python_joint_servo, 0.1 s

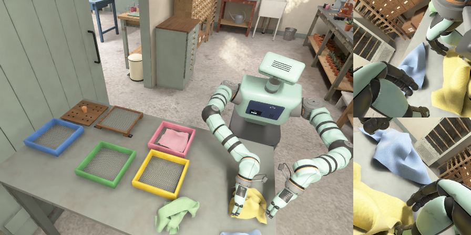R joints 111 37 -91 68 86 -74 94, 726 -66 24, 2 0 -100, 99 -14 2, 36, tips 13 15 105, 18 64 105, 4 64 105. L joints 101 40 -62 65 95 -75 39, 723 58 87, 0 0 -100, -87 50 0, 31, tips 13 -18 105, 18 -61 106, 3 -61 105. Torso joints 111. Base. Camera 1230 -201 858, -74 -22 -63, -32 94 4
right.servo_j([1.937, 0.639, -1.589, 1.179, 1.504, -1.290, 1.645])
right.gripper.move(0.036)
right.move_thumb(0.013, 0.015, 0.105)
right.move_index(0.018, 0.064, 0.105)
right.move_middle(0.004, 0.064, 0.105)
left.servo_j([1.771, 0.700, -1.080, 1.137, 1.662, -1.303, 0.678])
left.gripper.move(0.031)
left.move_thumb(0.013, -0.018, 0.105)
left.move_index(0.018, -0.061, 0.106)
left.move_middle(0.003, -0.061, 0.105)
torso.move(0.111)
base.move(0.000, 0.000, 0.000)

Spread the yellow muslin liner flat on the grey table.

right.servo_j([1.933, 0.637, -1.590, 1.177, 1.499, -1.285, 1.646])
right.move_index(0.018, 0.063, 0.105)
right.move_middle(0.004, 0.063, 0.105)
left.move_middle(0.003, -0.062, 0.105)
